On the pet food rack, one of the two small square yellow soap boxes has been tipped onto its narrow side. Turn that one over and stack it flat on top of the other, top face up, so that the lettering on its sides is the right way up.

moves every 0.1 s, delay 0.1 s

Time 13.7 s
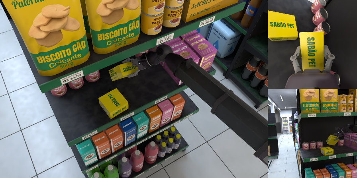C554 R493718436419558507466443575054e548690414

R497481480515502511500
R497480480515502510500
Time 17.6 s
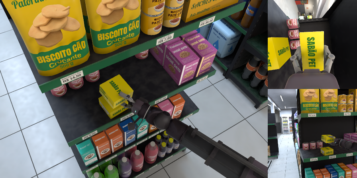C554 R487717394412488546511401495055e550724356

R500523500e500522500
R500520501e499521501
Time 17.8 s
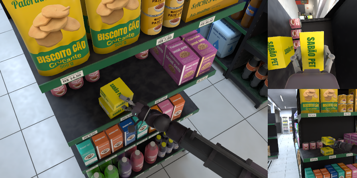C554 R488722394412488546511401495055e550729356

R500515500e500519501
R501509500e500511500
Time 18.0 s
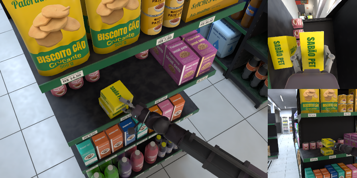C554 R487726394412486546512401494055e550734356

hold
hold
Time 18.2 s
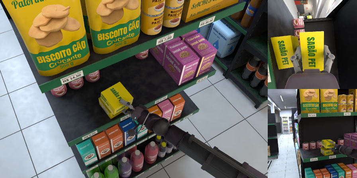C554 R487728394412486546513401494055e550735356

hold
hold
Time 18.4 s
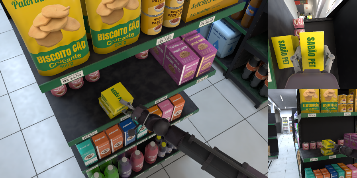C554 R488728394412486546513401494055e550735356

R499503500499500498500
R498508500498501496500
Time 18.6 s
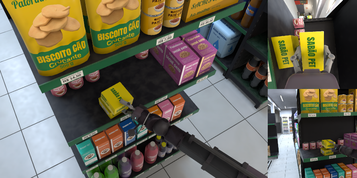C554 R487728394412487546511401495055e550735356

R498510501498502495500
R499509502498502495500
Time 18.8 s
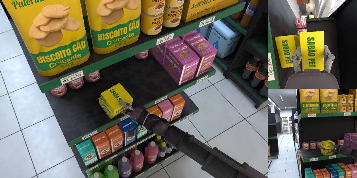C554 R487731394412492548507400496055e549735355

R499508502498501496500
R500506502499501496500
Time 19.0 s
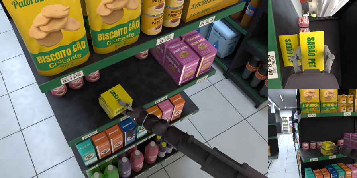C554 R487733395413496548504400498055e549735355

R500504502499501497500
R500503501499501498500
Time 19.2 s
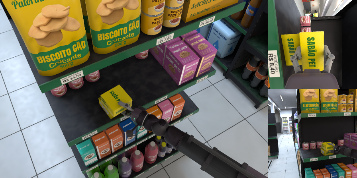C554 R487734395413498549502400498055e549735355

R500502501
R500501501500500499500
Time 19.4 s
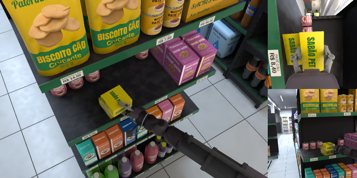C554 R487734395413499550500400499055e549735355

hold
R500500500499500500516
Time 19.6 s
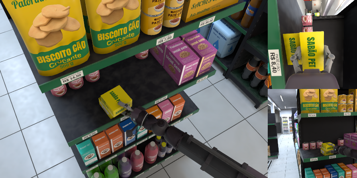C554 R486735395413500550500400499055e549735356

hold
hold
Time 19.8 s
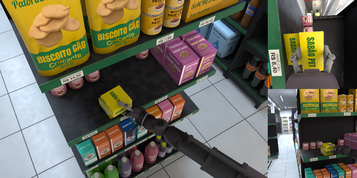C554 R486735395413500550500400500059e548735356

hold
hold
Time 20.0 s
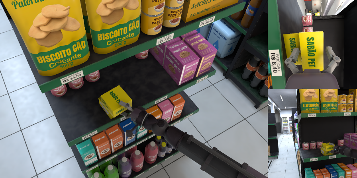C554 R486735395413500550500400500070e548735356

hold
R505500495
R509500490
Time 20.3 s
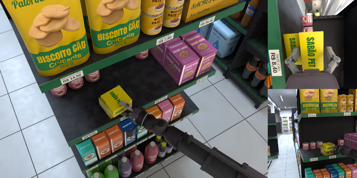C554 R487735395413500550500400500070e549735355

R511500488
R510500489
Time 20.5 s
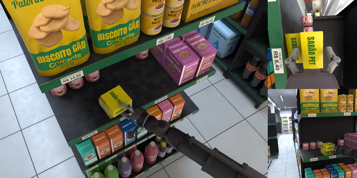C554 R489735392413500550500400500070e552735352

R508500490
R507500492
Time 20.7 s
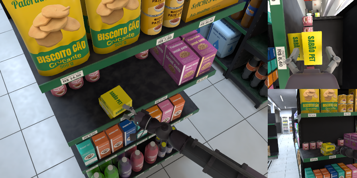C554 R491735390413500550500400500070e554735350

R504500496
hold
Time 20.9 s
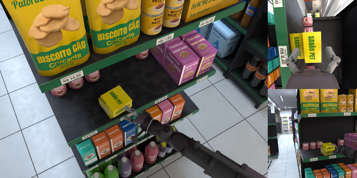C554 R492735388413500550500400500070e554735349

R500500501500500500460
R500500500500500500460
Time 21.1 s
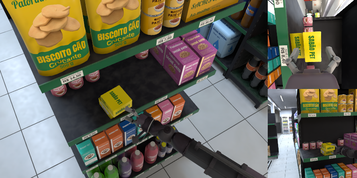C554 R492735388413500550500400500070e555735349

R500500500500500500460
R500500500500500500460
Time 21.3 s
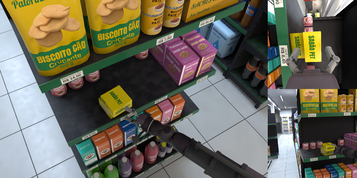C554 R492735388413500550500400500060e555735349

R500500500500500500460
R501499500500500500472
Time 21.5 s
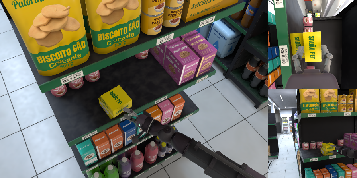C554 R492735388413500550500400500034e555735349

hold
R500500501
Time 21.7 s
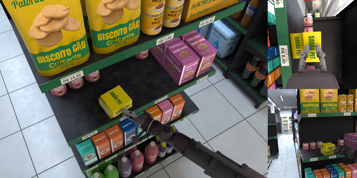C554 R493735388413500550500400500014e555735349

hold
R498500503
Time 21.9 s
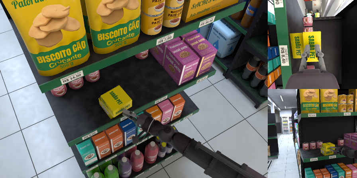C554 R493735388413500550500400500014e555735349

R496500506
R494500508
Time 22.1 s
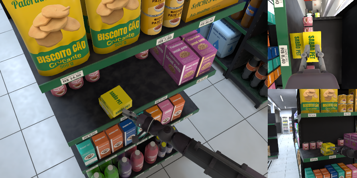C554 R492735389413500550500400500014e554735350

R494500507
R495499507
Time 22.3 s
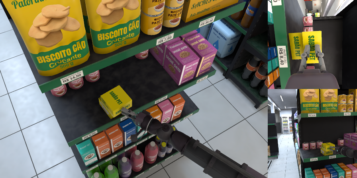C554 R491735391413500550500400500014e553735351

R495499508
R494499508501500500500
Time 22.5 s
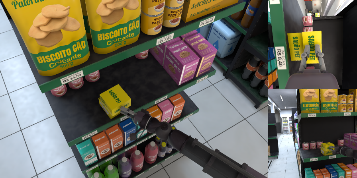C554 R490735392413500550500400500014e551735353

R494498508
R494498508500500501500
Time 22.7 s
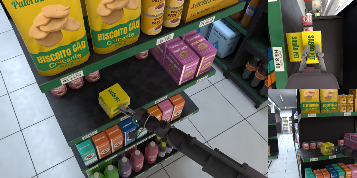C554 R489734394413500550500400500014e551735354

R495499508
R495499507
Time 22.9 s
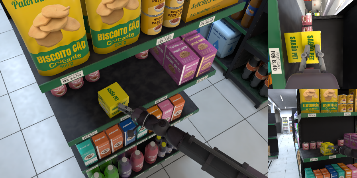C554 R487734396413499549501400500014e549734356

R496499506501500501500
R498499504
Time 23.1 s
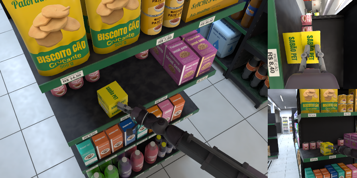C554 R486734397413499549501400499014e548734357

R499500502
hold
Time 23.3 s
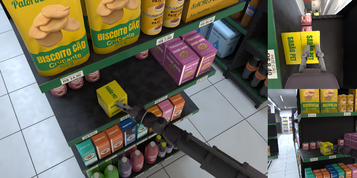C554 R486734398413499549501400499014e548734358

hold
R509500495
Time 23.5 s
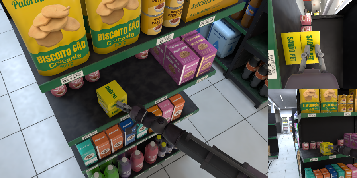C554 R486734398413499549501400499014e548734358

R519500490
R528500485
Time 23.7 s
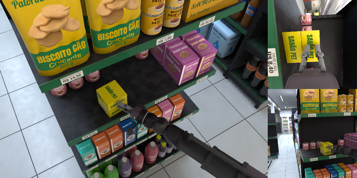C554 R490734395413498549501400499014e552734356

R532500482500500500540
R532501482500500500540
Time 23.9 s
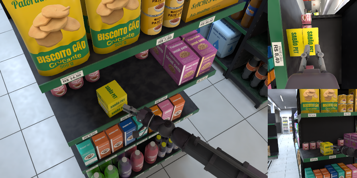C554 R495734393413499550501400499014e555734354

R529500484500500500540
R524500486500500501540
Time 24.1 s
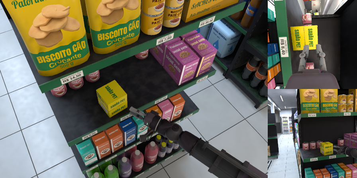C554 R503734388413499549501400499031e565734348

R521500488500500501539
R518500490
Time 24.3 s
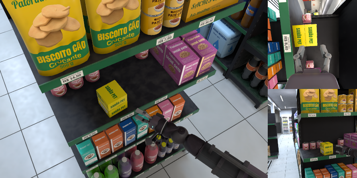C554 R507734386413498549502400499050e567734346

R514500492
R507500496
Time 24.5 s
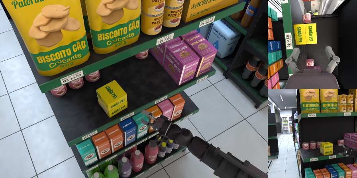C554 R511734383413498549502400499070e573735343

hold
hold
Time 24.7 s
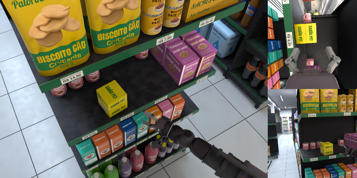C554 R512734383413498549502400499070e573735343

hold
hold
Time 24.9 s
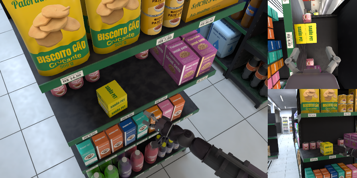C554 R512734383413498549502400499070e573735343

hold
hold
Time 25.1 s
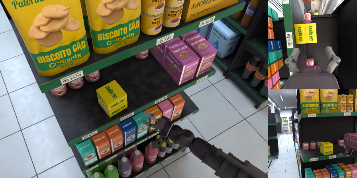C554 R512734383413498549502400499070e573735343

hold
hold
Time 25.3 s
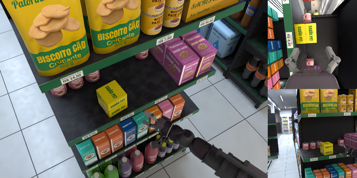C554 R512734383413498549502400499070e573735343

hold
hold
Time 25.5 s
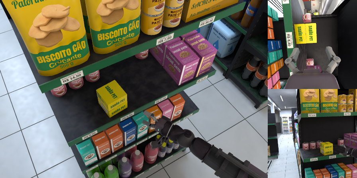C554 R512734383413498549502400499070e573735343

done
